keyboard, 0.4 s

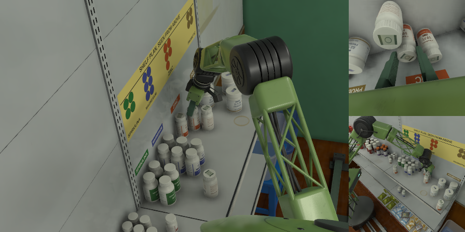R -56 1064 1388, -31 94 14, -40 0 -92, 40. Base. Camera 1145, -7 61 79, 99 11 0

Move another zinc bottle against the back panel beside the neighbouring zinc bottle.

> x8
